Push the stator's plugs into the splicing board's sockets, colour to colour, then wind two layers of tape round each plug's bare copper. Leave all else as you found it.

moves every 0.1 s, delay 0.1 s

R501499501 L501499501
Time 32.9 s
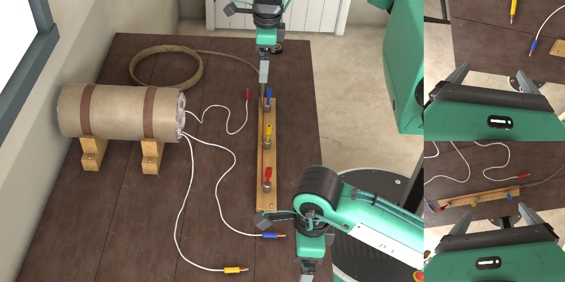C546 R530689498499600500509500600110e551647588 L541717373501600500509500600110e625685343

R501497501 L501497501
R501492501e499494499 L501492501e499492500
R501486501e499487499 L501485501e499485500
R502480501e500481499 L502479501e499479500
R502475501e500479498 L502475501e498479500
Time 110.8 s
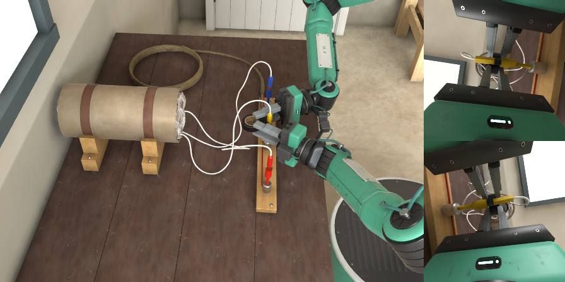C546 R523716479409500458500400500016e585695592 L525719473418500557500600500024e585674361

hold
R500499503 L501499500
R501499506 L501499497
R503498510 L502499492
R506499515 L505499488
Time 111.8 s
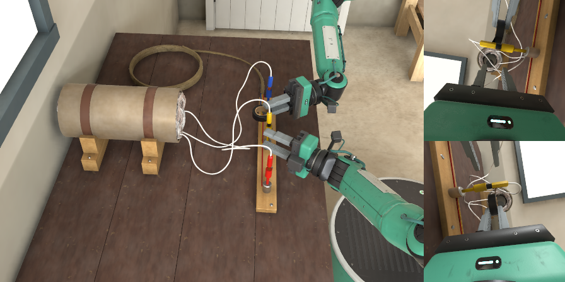C546 R532716489409500457500400500016e589693601 L532719463418500557500600500034e592672354

R526499497e504508498 L523500491
R524499490e501510492 L521500493
R521499485e499511486 L521499496
R516499482e497511483 L520499499
R511500481e496509482 L517499502
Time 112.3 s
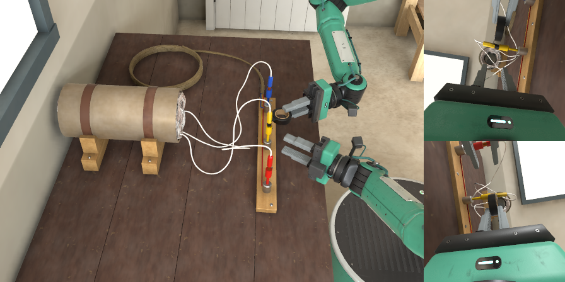C546 R544716484409500458500400500016e591698599 L544719458418500557500600500034e599671348

R507500484 L512499503
R503499489 L508499502
R502499494 L505500502
hold
hold
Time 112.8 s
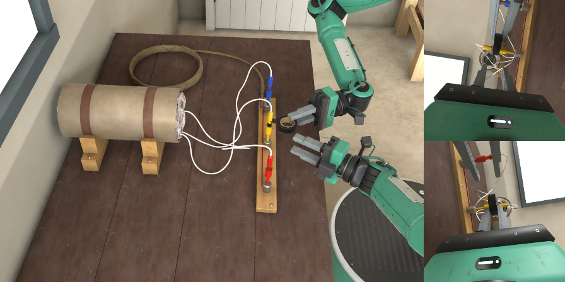C546 R546716477409500458500400500016e590702592 L548719459418500557500600500034e601672348

R501499501
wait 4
R504499495 L503499493
R507499487 L505499482
R511499476e495508476 L509499469
R515498466e494510465 L512498459
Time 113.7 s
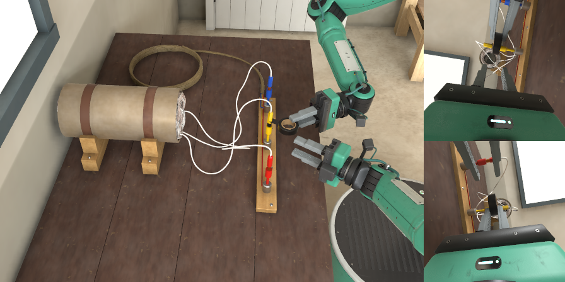C546 R547716474409500458500400500016e589703589 L549719455418500557500600500034e604670345

R515498459e495512459 L513497453
R514497456e497512456 L512497451
R513497456e499510455 L511497450
R513497456e500508455 L511497450
R512497458e502506457 L510497452
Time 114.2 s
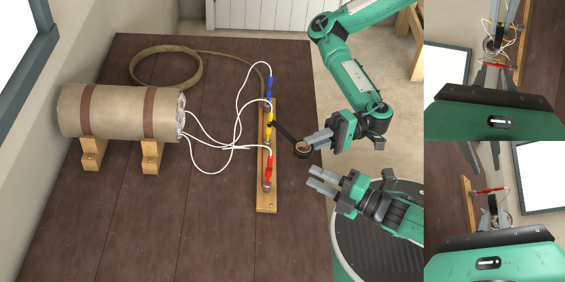C546 R554716449409500458500400500016e587710561 L555718426418500557500600500034e632654332

R511497462e503505461 L509497457
R508497472 L507497469
R505498484 L505498483
R503499494 L502498493
hold
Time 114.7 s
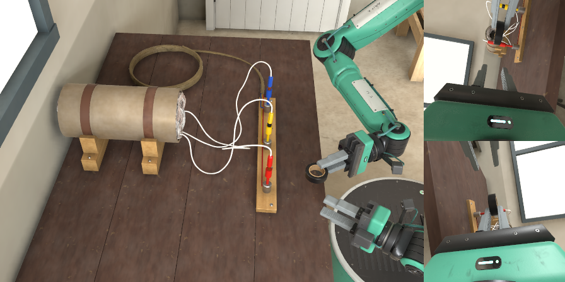C546 R558715434409500458500400500016e589712548 L558718409418500557500600500034e643648330

hold
hold
hold
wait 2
R492499502 L496500501
R481499502 L488501501
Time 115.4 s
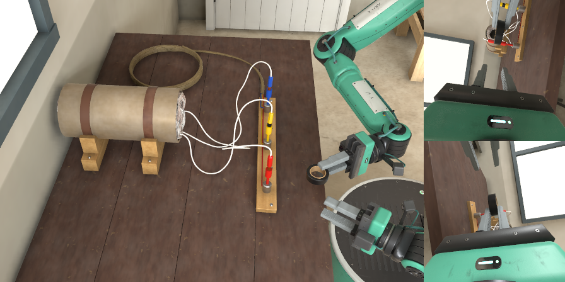C546 R558715433409500458499400500016e589712547 L558718408418500557500600500034e644648329

R471500502e491489504 L478503501
R465499502e489487504 L473504500
R468499504500499501500e491489505 L477503500
R478499505e494493506 L485501500
R486498507e496495505 L494499501
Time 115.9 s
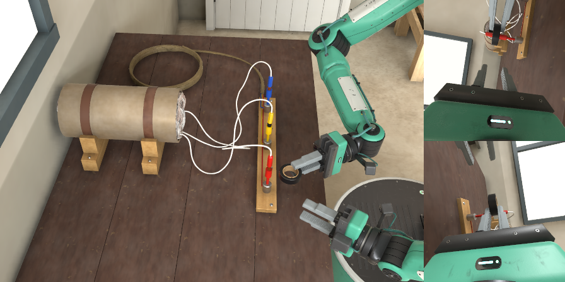C546 R542715434410500457500400500016e585707550 L546720408418500557500600500034e636652331

R490499507 L500499501
R493499506
R496498504
hold
hold
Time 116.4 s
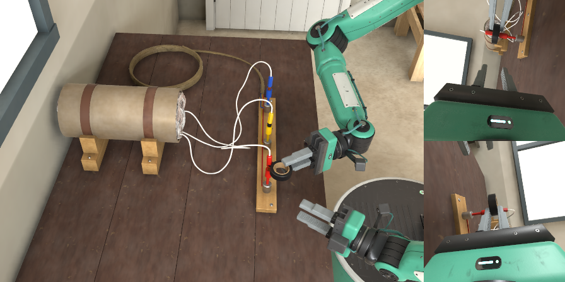C546 R538715437410500456500400500016e583705553 L545720408418500557500600500034e635652331

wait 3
R504499501 L495498501
R509500502 L488498502
R514501505 L482499502
R514502510 L479499502
R510502517e501502514 L475498506
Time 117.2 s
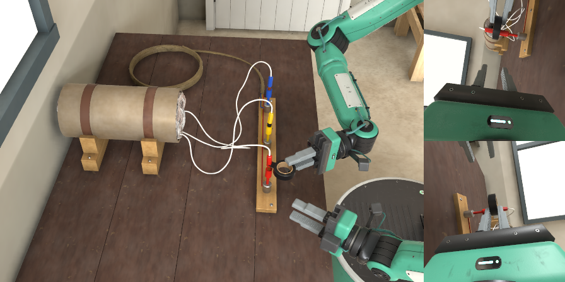C546 R541715438410500457500400500016e584707554 L540720409418500557500600500034e632653331

R503502523e499498520 L472498511
R494501526e498496523 L472498516
R487500525e498494523 L474498520e471507510
R481499520e496492517 L479499523
R477498514e495491511 L484498525
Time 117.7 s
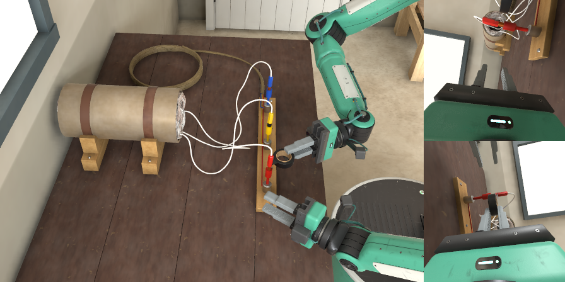C546 R540717449410500457500400500016e584706565 L525720415418500557500600500034e620657335

R475499507e495492504 L490499525
R474499500e494492496 L495499525
R476499492e494494488 L500499524
R479499487e495496482 L503499522
R485499484e496497480 L504499518
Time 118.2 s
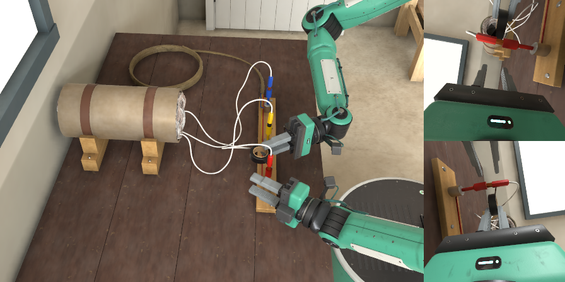C546 R526717451410499457501400500016e581702566 L520720429418500557500600500034e610661340

R491499483e497498479 L503499514
R495499487 L503499510
R498498492 L503499507
R500498496 L502498504
L501498502
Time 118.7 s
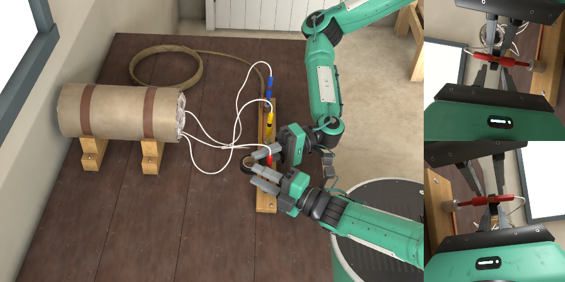C546 R520717442410500457500400500016e580701557 L521720436418500557500600500034e607663342

hold
hold
L501499501500500501466
hold
R501499501
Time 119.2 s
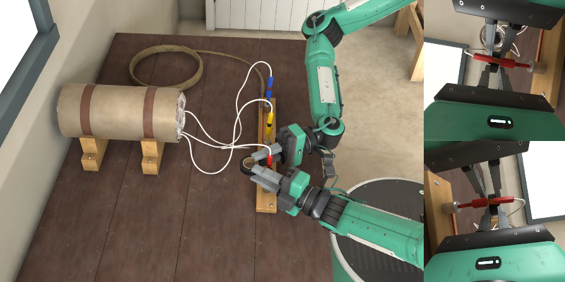C546 R520717442410500457500400500016e580701557 L521720436418499557499600500017e606663342

hold
hold
hold
R501498501499501500518
hold
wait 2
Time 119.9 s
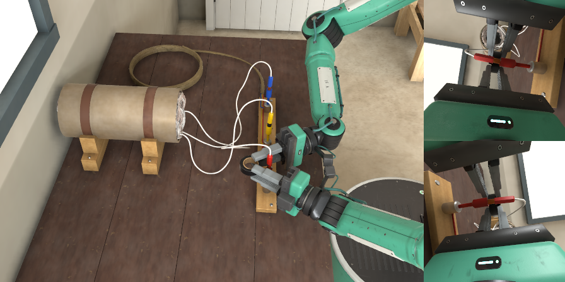C546 R520717442410500457500400500016e580701557 L521720436418499558499600500016e607663342

hold
hold
R501500501500500500500
hold
R501499502 L500498499
R501499504 L500498495
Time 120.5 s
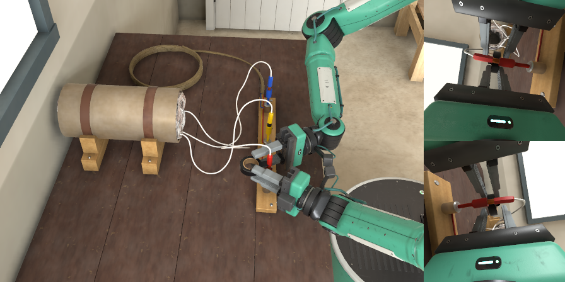C546 R520717442409500457500400500034e580701557 L521720436418500557500600500016e606663342

R503499508 L502498491
R506499512 L504498486
R511499515 L508499483
R517499516 L513499481
R522499513e503503512 L519499484
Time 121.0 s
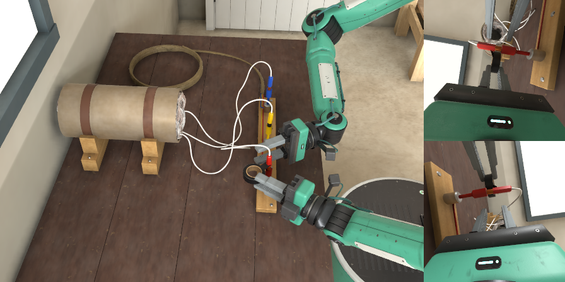C546 R524717448409500458500400500034e581702562 L523720428418500557500600500016e611661339

R525498508e503503507 L524499488
R526498502e504506501 L526500494
R527499496e505508496 L527499500
R525499491e505508490 L526499507
R521499486e504507485 L523499513
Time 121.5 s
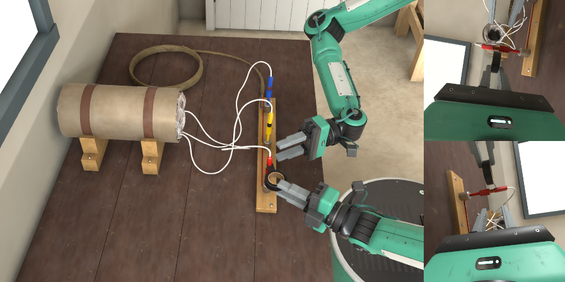C546 R537717449409500457500400500034e583705565 L536719424418500557500600500016e621658335

R515500484e503506482 L518500517
R510499484e502504483 L513500519
R506499487e501502485 L508499517
R503499491 L505499513
R501499495 L503499508
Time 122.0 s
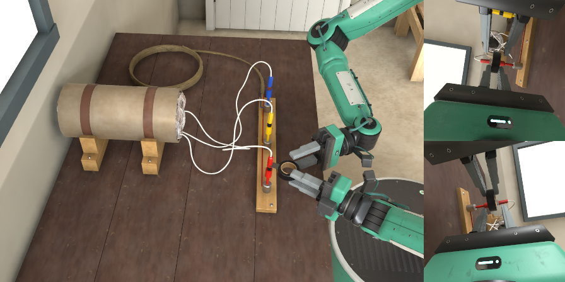C546 R543717441409500458500400500034e585707557 L544720432418499557500600500016e620660336

hold
hold
hold
R502499501500500500466
hold
hold
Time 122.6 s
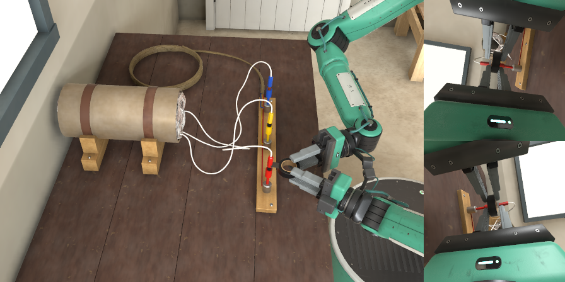C546 R543717440409500458500400500017e585708555 L544719434418499557499600501016e619661336

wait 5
R501497500
hold
hold
hold
L502500501499500500518
hold
hold
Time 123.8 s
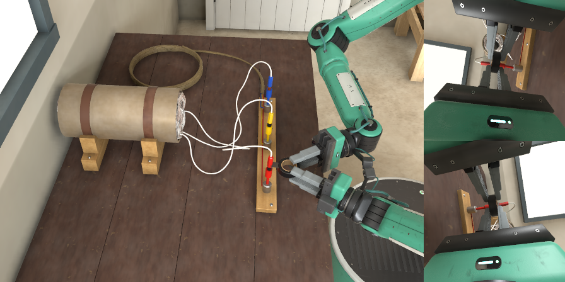C546 R543717440409500458500400500016e585707555 L544719433418499557500600501022e619661336

hold
R502500504 L500499500
R502499507 L500499497
R500499511 L499498493
R498499516 L496498488
